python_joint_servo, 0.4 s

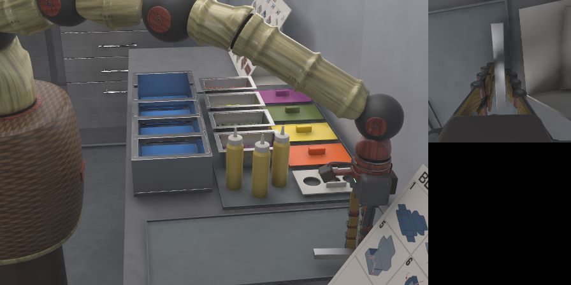R joints 26 70 11 35 0 64 -23, 784 -372 54, 1 -1 -100, -5 -100 0, 19. Torso joints 355. Base. Camera 424 -1225 749, 8 88 -47, 100 -8 1
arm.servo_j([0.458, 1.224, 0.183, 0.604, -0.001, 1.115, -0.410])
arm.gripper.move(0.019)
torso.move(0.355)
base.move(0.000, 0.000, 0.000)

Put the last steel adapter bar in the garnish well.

arm.servo_j([0.426, 0.941, 0.268, 0.824, -0.001, 1.087, -0.385])
arm.gripper.move(0.011)
